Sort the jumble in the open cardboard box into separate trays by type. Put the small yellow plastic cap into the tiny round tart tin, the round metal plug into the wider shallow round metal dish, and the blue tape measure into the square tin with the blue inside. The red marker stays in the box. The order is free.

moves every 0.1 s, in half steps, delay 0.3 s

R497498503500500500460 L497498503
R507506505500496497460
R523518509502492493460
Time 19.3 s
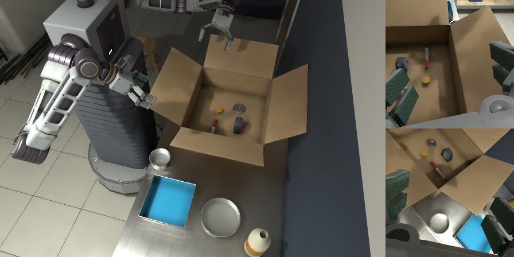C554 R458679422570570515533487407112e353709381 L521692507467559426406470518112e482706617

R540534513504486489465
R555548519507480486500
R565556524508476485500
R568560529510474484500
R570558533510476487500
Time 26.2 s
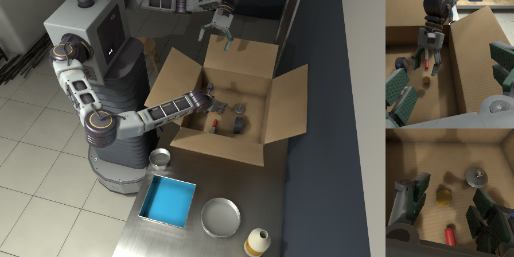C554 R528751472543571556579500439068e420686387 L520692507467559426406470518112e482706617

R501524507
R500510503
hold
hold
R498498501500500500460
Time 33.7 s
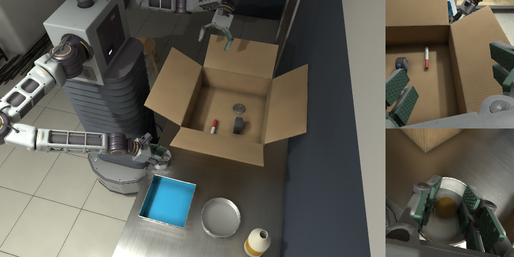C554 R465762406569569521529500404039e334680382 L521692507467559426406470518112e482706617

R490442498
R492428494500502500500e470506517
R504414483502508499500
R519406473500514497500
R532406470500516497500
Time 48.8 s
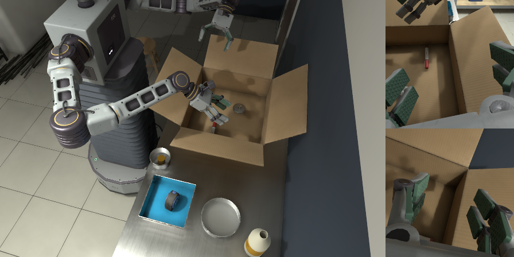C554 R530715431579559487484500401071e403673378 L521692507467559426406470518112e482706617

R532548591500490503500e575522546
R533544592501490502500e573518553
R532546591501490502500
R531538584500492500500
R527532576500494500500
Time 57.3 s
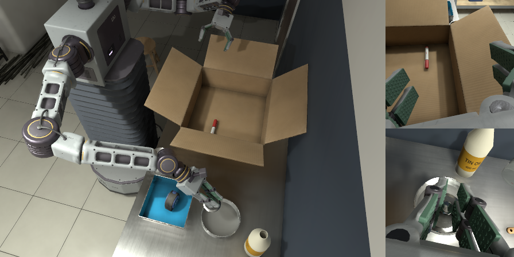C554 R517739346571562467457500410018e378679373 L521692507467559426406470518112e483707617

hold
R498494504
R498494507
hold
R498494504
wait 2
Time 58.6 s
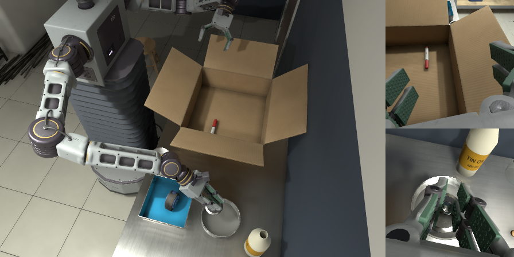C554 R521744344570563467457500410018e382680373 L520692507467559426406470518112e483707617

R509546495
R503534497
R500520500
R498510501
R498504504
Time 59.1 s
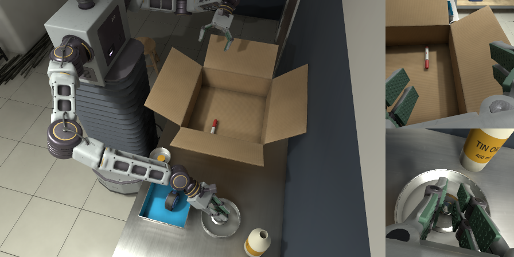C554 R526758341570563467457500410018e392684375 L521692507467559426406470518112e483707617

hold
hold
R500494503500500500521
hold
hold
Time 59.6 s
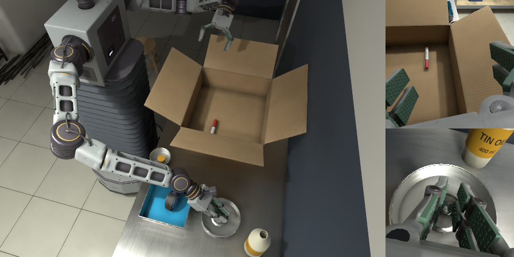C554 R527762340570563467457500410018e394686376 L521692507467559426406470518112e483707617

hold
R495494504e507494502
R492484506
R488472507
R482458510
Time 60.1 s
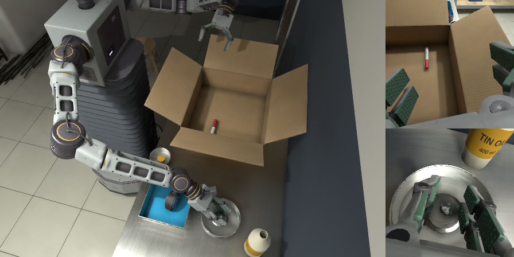C554 R527762340570563467457500410040e394686376 L521692507467559426406470518112e483707617

R476448512
R470436517
R463432521500500500540
R460434521500500500540
R461442519500500500540
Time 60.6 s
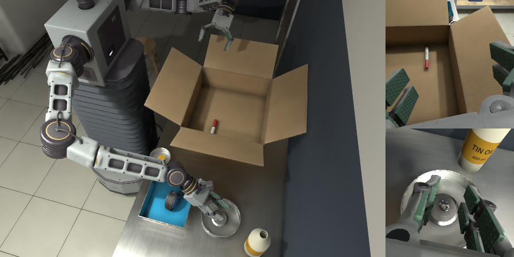C554 R523752342570563467457500410040e388683374 L521692507467559426406470518112e483707617

R469452516500500500540
R476462515500500500535
R482472513
R486482509
R493488504
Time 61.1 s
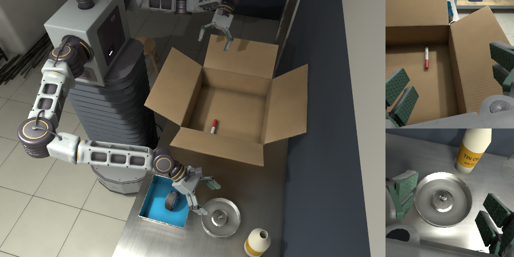C554 R513737347570563466457500410103e375680373 L520692507467559426406470518112e483707617

hold
hold
hold
hold
R498496504
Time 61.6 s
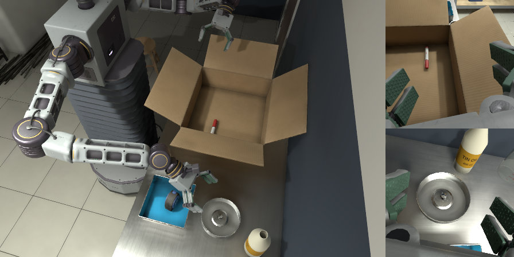C554 R511734348570563466457500410112e371679373 L521692507467559426406470518112e483707617

hold
hold
hold
hold
hold
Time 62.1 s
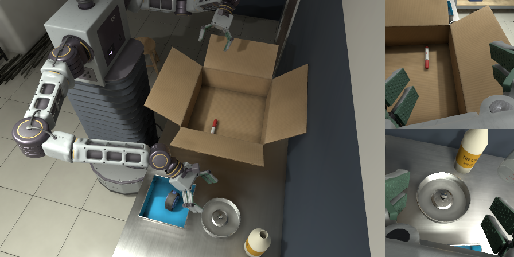C554 R511734348570563466457500410112e371679373 L521692507467559426406470518112e483707617

hold
hold
hold
hold
hold
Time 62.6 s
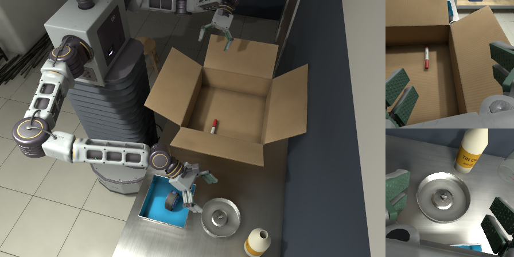C554 R511734348570563466457500410112e371679373 L521692507467559426406470518112e483707617

done
